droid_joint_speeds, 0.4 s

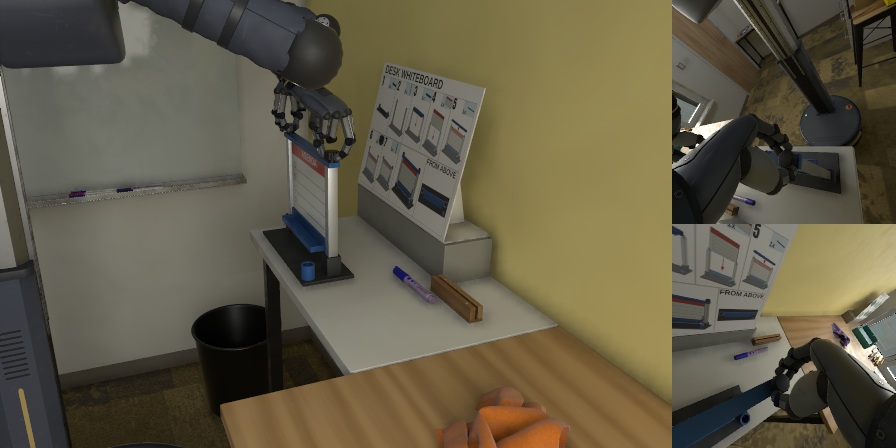R joints 61 21 -87 104 34 -115 130, 478 -92 263, 0 0 -100, 61 -80 0, 20, tips 14 29 124, 24 64 125, 6 64 124, -10 43 56, -22 41 51. L joints 74 32 -93 71 115 -90 -115, 489 165 263, 0 0 -100, 87 49 0, 20, tips 16 -29 124, 23 -65 125, 5 -65 125, -10 -43 56, -22 -42 51. Torso joints 925. Camera 19 -1165 571, 37 85 -36, 92 -40 0

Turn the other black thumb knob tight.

[0.15, 0.23, -0.24, 0.30, -0.12, 0.46, -0.50, 0.68, -0.001, -0.027, 0.003, 0.002, 0.020, 0.002, 0.000, 0.019, 0.002, 0.001, -0.001, 0.004, -0.001, 0.000, 0.004, -0.05, 0.24, 0.06, 0.24, 0.08, 0.40, 0.59, 0.67, 0.002, 0.026, 0.003, 0.001, -0.020, 0.002, 0.000, -0.020, 0.002, 0.001, 0.001, 0.004, 0.000, 0.001, 0.004, 0.000]
